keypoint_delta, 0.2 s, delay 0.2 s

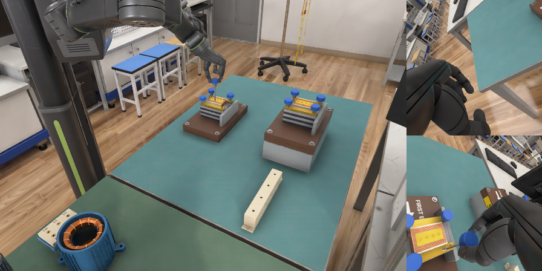R 27 427 920, -1 100 -6, 99 2 11, 11, tips 14 22 105, 14 53 106, 5 38 53, -9 36 47, -18 35 43. L -46 436 1366, 0 100 0, -96 0 28, 16, tips 14 -20 90, 14 -59 92, 5 -36 62, -8 -34 55, -18 -33 50. Base. Camera 617, -2 58 81, 100 3 0

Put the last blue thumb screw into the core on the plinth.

R517506489511500501488499498t502520494i502480493m500500500r500499499l500500500 L500500500504500499496500501t500500500i500501500m500500500r500500500l500500499 B500500500
